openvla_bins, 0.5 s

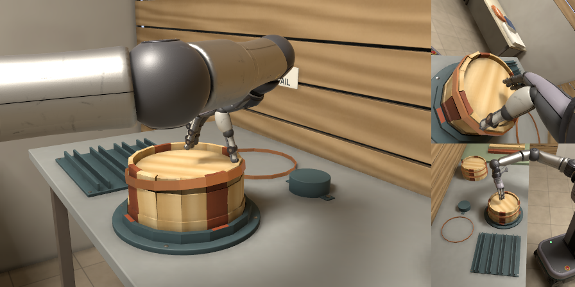R -9 12 789, -6 94 33, -82 -23 52, 81, tips 13 -11 103, 17 88 105, 3 90 105, -10 90 102. Base. Camera 380, 0 -96 -29

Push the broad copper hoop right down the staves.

129 138 130 133 126 135 255 128 128 128 128 128 128 128 128 128 128 128 128 128 128 128
